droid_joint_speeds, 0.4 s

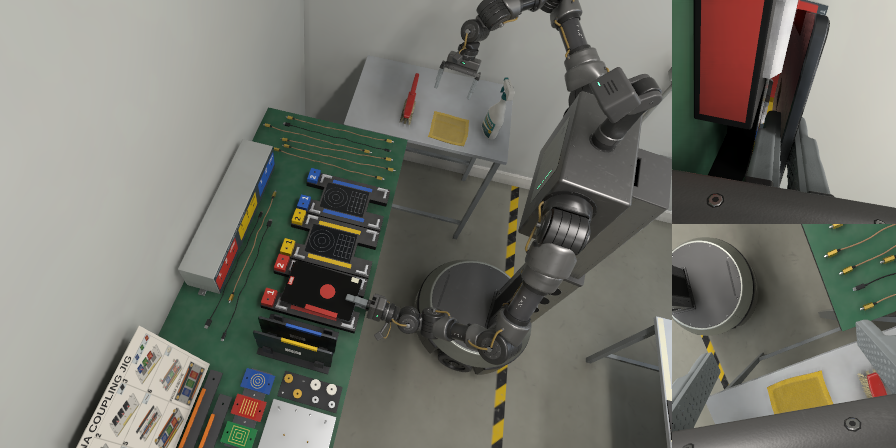R joints 125 52 -119 113 -62 28 -116, 481 -293 363, 0 34 -94, 100 0 0, 110. L joints -6 36 -28 77 36 13 -47, 528 469 46, 100 8 0, 0 0 100, 7. Torso joints 837. Base. Camera 402 1024 1475, 17 -48 -86, -91 -41 5

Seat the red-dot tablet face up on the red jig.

[0.00, 0.00, 0.00, 0.00, 0.00, 0.00, 0.00, 0.00, 0.05, -0.10, 0.02, -0.15, 0.04, 0.06, 0.00, 1.00, 0.000, 0.000, 0.000, 0.000]
